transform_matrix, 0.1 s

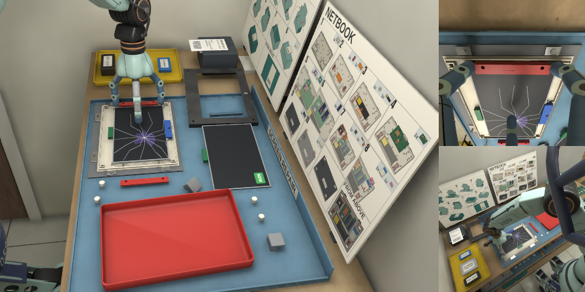R 376 271 36, -1 -14 -99, 81 -59 7, 118, tips 0 -65 148, 57 35 148, -60 34 147. Base. Camera 297 -645 662, 25 73 -64, 96 -28 6
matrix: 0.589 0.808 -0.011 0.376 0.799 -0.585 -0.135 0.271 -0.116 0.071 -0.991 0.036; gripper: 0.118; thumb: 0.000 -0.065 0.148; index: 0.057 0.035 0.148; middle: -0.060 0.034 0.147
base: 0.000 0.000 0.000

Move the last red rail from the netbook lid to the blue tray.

matrix: 0.590 0.807 -0.010 0.376 0.799 -0.586 -0.135 0.271 -0.115 0.072 -0.991 0.043; gripper: 0.103; thumb: 0.000 -0.058 0.149; index: 0.050 0.028 0.148
